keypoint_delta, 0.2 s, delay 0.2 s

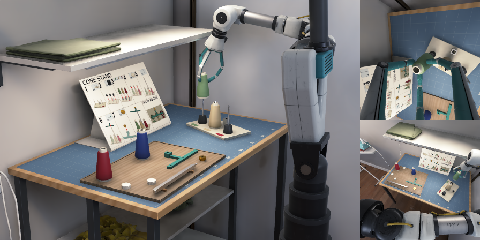R 98 556 2402, -29 93 22, 46 34 -82, 36, tips 0 -23 199, 22 14 199, -22 13 199. Camera 772, 0 30 96, 100 0 0

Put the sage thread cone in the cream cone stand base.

R500576499507504489493494514t500516496i478489493m523485491
